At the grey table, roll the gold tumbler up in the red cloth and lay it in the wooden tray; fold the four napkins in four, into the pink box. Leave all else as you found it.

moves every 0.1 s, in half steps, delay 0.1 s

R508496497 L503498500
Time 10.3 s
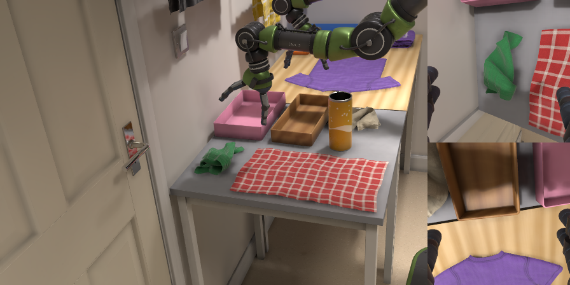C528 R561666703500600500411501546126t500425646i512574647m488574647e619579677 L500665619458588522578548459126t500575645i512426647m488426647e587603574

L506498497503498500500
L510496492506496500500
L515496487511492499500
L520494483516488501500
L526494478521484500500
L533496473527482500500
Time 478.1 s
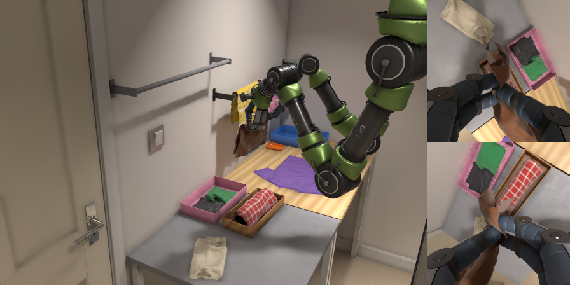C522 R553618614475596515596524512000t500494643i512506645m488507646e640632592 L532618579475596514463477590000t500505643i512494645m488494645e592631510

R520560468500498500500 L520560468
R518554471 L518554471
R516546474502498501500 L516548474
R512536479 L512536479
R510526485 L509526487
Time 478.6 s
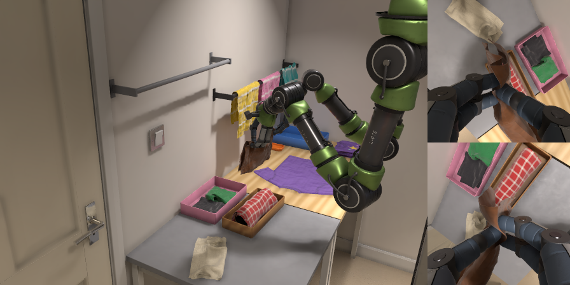C522 R557630608475596514596523514000t500494643i512506645m488507646e654634587 L536630573475596514463477590000t500505643i512494645m488494645e602634498

R506514492500498500500 L506514492
hold
hold
hold
hold
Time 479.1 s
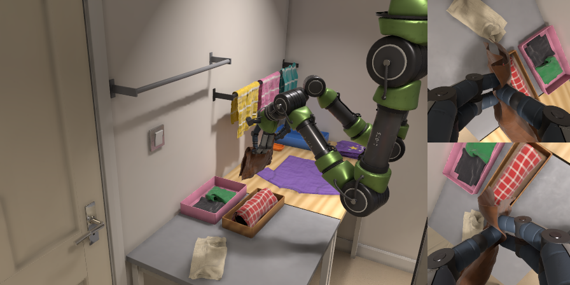C522 R557634606475596514596523515000t500494643i512506645m488507646e658635586 L537634571475596514463477590000t500505643i512494645m488494645e605635495

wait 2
R503500500 L503498500
L502498501
R502500501
L502498501500502500500
hold
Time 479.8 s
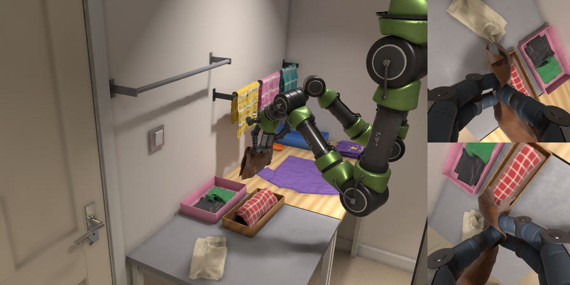C522 R558634606475596514596523515000t500494643i512506645m488507646e658635586 L537634571475596514463477590000t500505643i512494645m488494645e605635495

hold
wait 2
R503500500 L503502500
R503508500e497510500 L503510500e500510500
R503520500e497522500 L503522500e500524500
R502536497e497538500 L501534498e499538502
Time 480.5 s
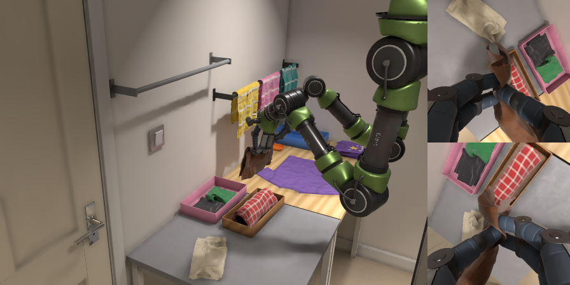C522 R558635606474596514596523515000t500494643i512506645m488507646e658635586 L537635571475596515464477590000t500505643i512494645m488494645e605635495

R501546498e500546500 L501546498e500546500
R501558498e504550498 L501558498e503550495
R503558500e506550499 L501560498e503550495
R503554500e503550500 L503554500e502550497
R504550498e500550500 L504548498e500550500
